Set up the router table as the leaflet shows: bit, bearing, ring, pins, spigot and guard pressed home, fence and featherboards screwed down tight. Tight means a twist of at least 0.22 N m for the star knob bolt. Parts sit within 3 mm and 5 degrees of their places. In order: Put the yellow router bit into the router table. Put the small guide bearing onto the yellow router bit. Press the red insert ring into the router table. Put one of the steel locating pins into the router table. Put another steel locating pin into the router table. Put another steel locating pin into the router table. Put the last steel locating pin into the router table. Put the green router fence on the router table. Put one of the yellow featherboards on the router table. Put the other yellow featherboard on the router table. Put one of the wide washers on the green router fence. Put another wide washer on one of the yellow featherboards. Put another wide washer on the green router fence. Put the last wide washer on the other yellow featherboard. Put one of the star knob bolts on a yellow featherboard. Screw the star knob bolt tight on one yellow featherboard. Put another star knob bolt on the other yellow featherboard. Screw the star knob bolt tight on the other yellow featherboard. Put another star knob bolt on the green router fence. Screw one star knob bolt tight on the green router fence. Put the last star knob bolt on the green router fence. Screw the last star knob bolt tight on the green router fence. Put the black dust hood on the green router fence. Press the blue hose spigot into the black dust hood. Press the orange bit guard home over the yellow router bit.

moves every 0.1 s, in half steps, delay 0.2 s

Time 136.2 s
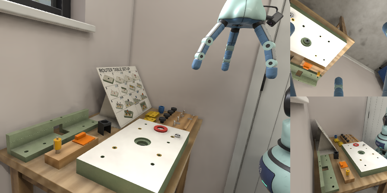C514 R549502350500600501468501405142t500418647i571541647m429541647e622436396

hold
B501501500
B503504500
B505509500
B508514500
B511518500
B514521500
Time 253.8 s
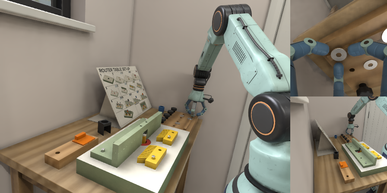C514 R578576484500600500400500490033t500475633i521512632m479512633e572462414

Rt500504500i496498501m504497500
Rt500503500i496498500m504497500
Rt500503500i496498500m505498500
Rt500504500i496498500m505498500
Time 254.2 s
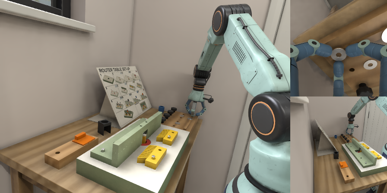C514 R578576484500600500400500490023t500481633i517510632m483510633e572462414

Rt500500499i499499499m502499499
R500504500t500502497i495497497m505497496
hold
Rm505498497
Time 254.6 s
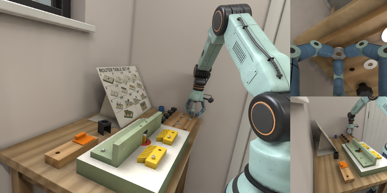C514 R578576484500600500400500490019t500483634i516509633m485508634e572462414

hold
Rt500503499
hold
R500498500
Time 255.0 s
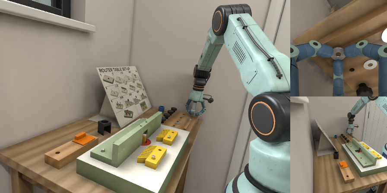C514 R578576484500600500400500490019t500482632i516509632m485508633e572462414

R500488500
R496474496
R491460491
R478452474500498500500
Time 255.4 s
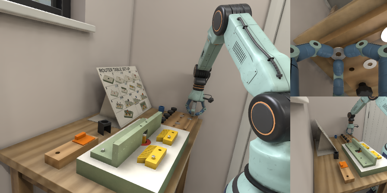C514 R578575484500600500400500490019t500482632i516509633m485508633e572461414

R460448451500496500500
R444454432500494500500
R436466425498492500500
R434478421498490500500
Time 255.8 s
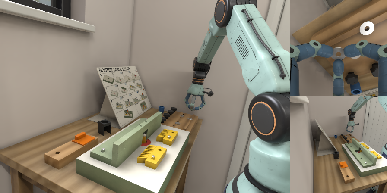C514 R573565478500600500401500489019t500482632i516509633m485508633e570454405

R434486421498490500500
R433488419498490500500
R431488419498488500500
R431488419498488502500
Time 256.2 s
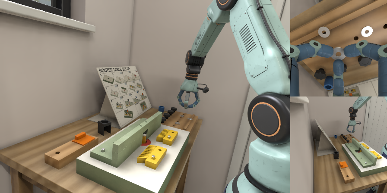C514 R558560461500600500402501482019t500482632i516509633m485508633e564446391

R434488421498488502500
R431488419498488500500
R432488421498486500500
R432488421498486502500
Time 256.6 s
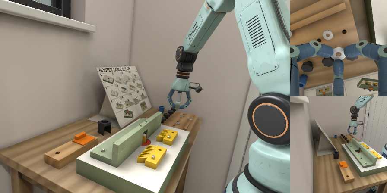C514 R543557443500600501404500473019t500482632i516509633m486508633e562441377

R433488419498488502500
R433488419498488500500
R432488421498486500500
R431488419498486502500
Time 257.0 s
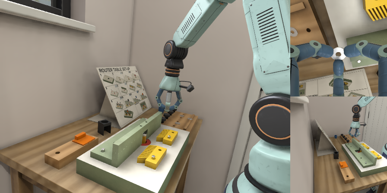C514 R528555425500600501407501464019t500482632i516509633m486508633e562438366

R431488419498488502500t500502499i494498496m504497497
R431488419498488500500
R432488421498488500500
R429488419498488502500
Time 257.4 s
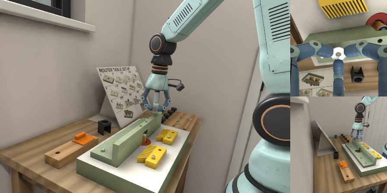C514 R514552408500600501411501455019t500482633i516509633m486508633e563436359

R431490419498490502500
R431498419498490500500
R432508421498492500500
R438526431496494502500
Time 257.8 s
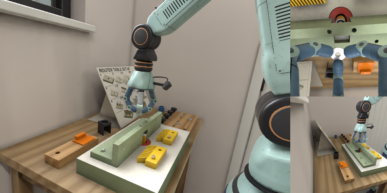C514 R499549390501600501415501447019t500482633i515509632m485507632e561436357

R452548446498494502500
R471554468
R487546487
R496528498
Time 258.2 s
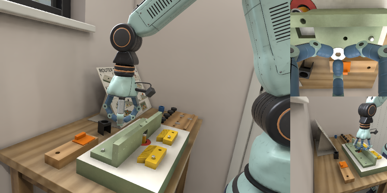C514 R486555375501600501418501443019t500482633i515509632m485507632e553439358

hold
R500502500
hold
hold
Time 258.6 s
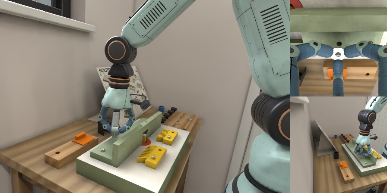C514 R484562374500600500418500442019t500482633i515509632m485507632e548442358

R500512500
R500526500
R500532500i496497497m505499498
R500528498
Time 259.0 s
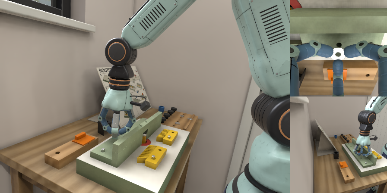C514 R484563374500600500418500442019t500482633i515509632m485507632e547442358

R498520500
R500514500i495497497
hold
hold
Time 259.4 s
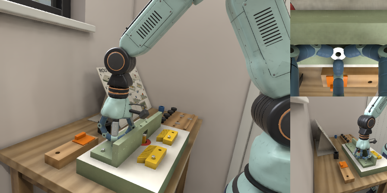C514 R484569373500600500418500442019t500482633i516509632m486508633e543444359

Rt500502499i496498497m503499498
Rt500501499i499499499m501500499
Rt500499500i501501500m499501500
Rt500496500i503502500m497502500
Rt500494500i505503500m495503500
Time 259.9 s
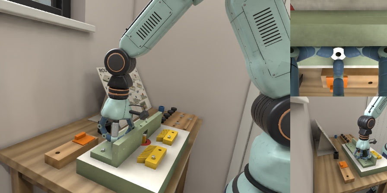C514 R484569373500600500418500442019t500482632i516509632m486508632e543444359

Rt500492501i505503500m493504500
Rt500493500
Rt500496500
hold
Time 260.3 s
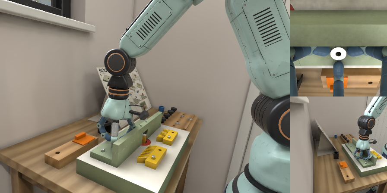C514 R484569373500600500418500442031t500476632i520511632m480511632e543444359

Rt500501500
Rt500500499i498499499m502499499
Rt500502499i495497498m505497498
R500498500t500502499
R500490500t500502501i502501501m499501501
R500478502
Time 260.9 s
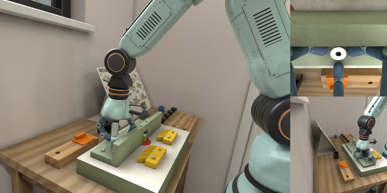C514 R484569373500600500418500442030t500474631i519511631m481511631e543444359

R507458511t500500501
R520440526m498501501
R538444553
R552460576
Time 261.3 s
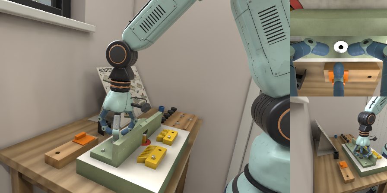C514 R485562375500600500418500442033t500475632i521512632m479512632e547442359

R559478588
R563492589
R565498591
R566500593
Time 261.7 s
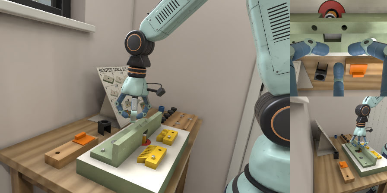C514 R497555391499600500418499442033t500475632i522512632m479512633e557438359

R563502591
R564502593
R566502593
R565502591
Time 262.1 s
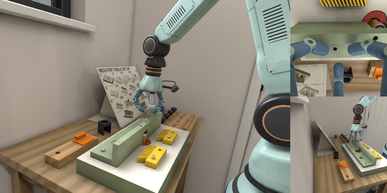C514 R511554411499600499418499442033t500475632i522512632m479512633e559438362

R566502593
R563502591
R564502593
R566500593
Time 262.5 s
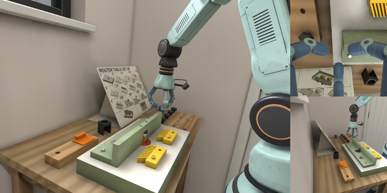C514 R525554431499600499418499442033t500475632i522512632m479512633e559439370

R565500591
R564502593
R566502593
R563504591
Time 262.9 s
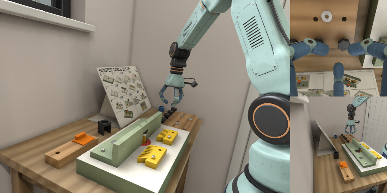C514 R540554451499600499418499442033t500475632i522512632m479512633e560443381

R563512589
R561524587
R550542572
R536558553
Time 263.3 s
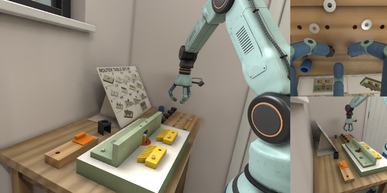C514 R554556471500600499418499442033t500475632i522512632m479512633e563449395

R520554528
R507540511
R502520504
hold
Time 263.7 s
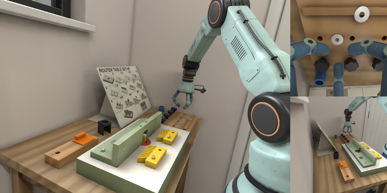C514 R561566481500600499418499442033t500475632i522512632m479512633e565457407

hold
hold
R498516498
R500532500500498500500
R500540500
